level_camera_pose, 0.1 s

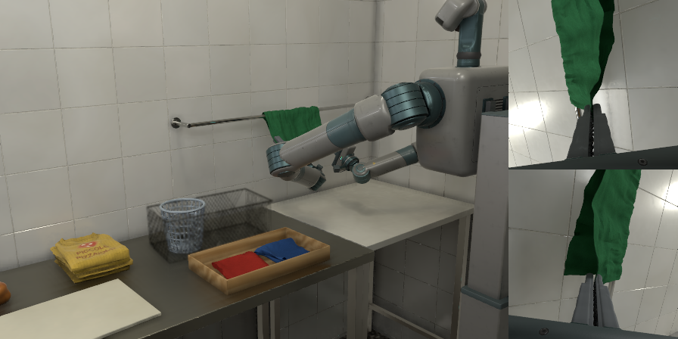R 299 390 2185, -51 -48 71, 28 -88 -39, 2. L 87 372 2034, -51 -48 71, -28 88 39, 3. Base. Camera 710, -1 24 97, 100 2 0
R575598796449452571528412461002 L522593758449452571472588539003 B500500500

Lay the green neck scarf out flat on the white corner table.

R575597795449453571528412462005 L522593758449452571472588539006
